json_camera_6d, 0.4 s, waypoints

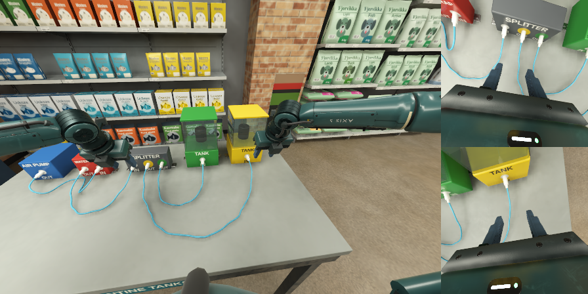R 164 27 561, -5 53 85, 99 -7 11, 50. L -334 60 511, -6 51 86, 99 -6 10, 50. Base. Camera 495, 0 -83 -56
{"right": {"position": [0.164, 0.027, 0.561], "rotation": [-0.116, -0.845, 0.522, 0.992, -0.069, 0.107], "gripper": 0.050}, "left": {"position": [-0.334, 0.060, 0.511], "rotation": [-0.102, -0.858, 0.504, 0.993, -0.059, 0.100], "gripper": 0.050}, "base": [0.000, 0.000, 0.000]}

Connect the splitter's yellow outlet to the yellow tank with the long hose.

{"done": true}
